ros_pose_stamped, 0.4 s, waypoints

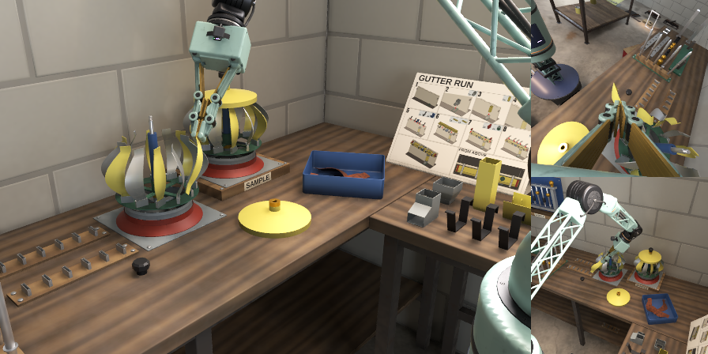R 806 -64 1036, -23 56 -80, 85 52 11, 0. Base. Camera -42 624 1371, 64 -67 -38, -73 -69 -1
pose: {position: {x: 0.8059, y: -0.0642, z: 1.0359}, orientation: {x: -0.448, y: -0.835, z: -0.201, w: 0.248}}
gripper: {position: 0.0000}
base: {forward: 0.0000, left: 0.0000, turn_left: 0.000}

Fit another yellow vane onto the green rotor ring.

pose: {position: {x: 0.8186, y: -0.0892, z: 1.0501}, orientation: {x: -0.302, y: -0.938, z: -0.119, w: 0.125}}
